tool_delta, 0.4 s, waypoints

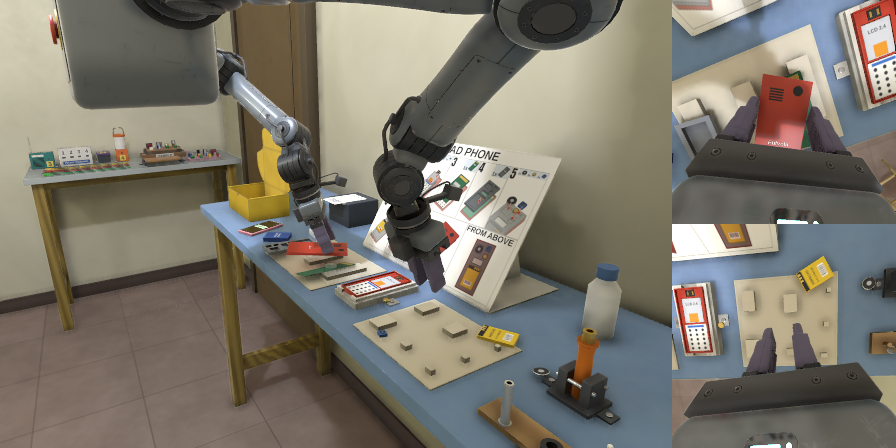R 157 331 725, 32 92 23, 59 0 -81, 26. L -27 381 1066, 35 94 4, -3 5 -100, 68. Base. Camera 1382, -1 30 95, 100 2 0

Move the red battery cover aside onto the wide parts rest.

R500500500 L499464508508501468494 B500500500
